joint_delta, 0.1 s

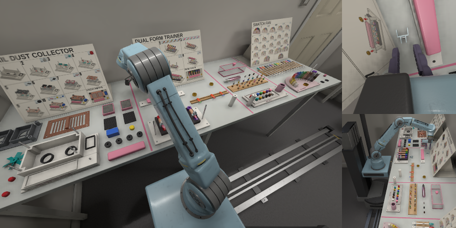R joints -20 39 -14 76 -42 89 88, 623 40 48, -8 -41 -91, -98 19 0, 28. Torso joints 296. Base. Camera 12 154 501, 61 -26 -75, -38 -92 0

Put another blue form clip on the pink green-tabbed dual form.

R501500500504502495502500
